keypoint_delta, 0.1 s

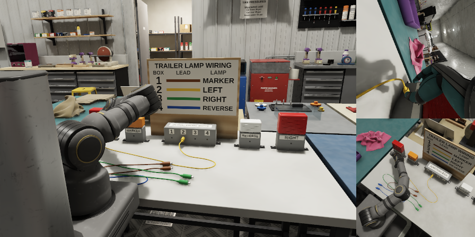R -392 400 1146, -8 86 50, -96 -20 19, 16, tips 13 19 104, 13 60 105, 6 36 62. Base. Camera 463, -1 29 96, 100 3 0

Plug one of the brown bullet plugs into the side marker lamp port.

R520482459526498499514514484t500499500i500500500m500500500 B500500500
